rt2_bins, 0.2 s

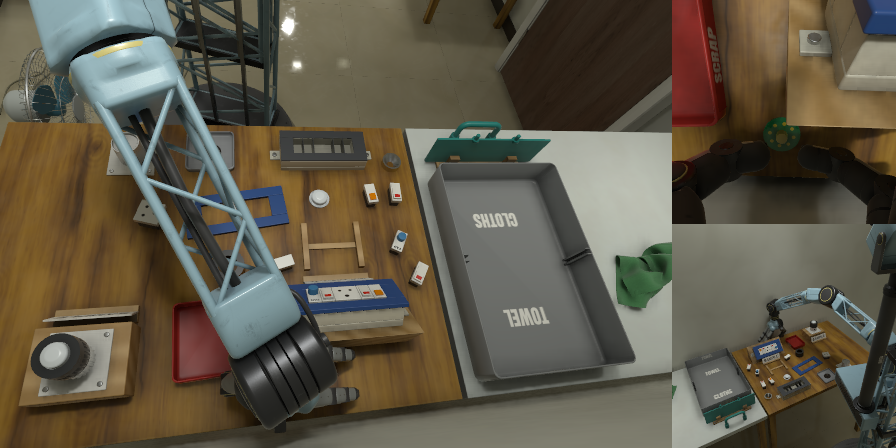R 850 407 39, -2 -1 -100, -27 96 -1, 24, tips 0 -25 158, 30 122 159, 0 23 160, -30 122 159. Camera 894 406 719, -46 6 -89, -18 97 16

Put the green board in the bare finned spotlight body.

0 128 128 113 128 128 128 215 128 128 128 128 128 128 128 128 128 128 128 128
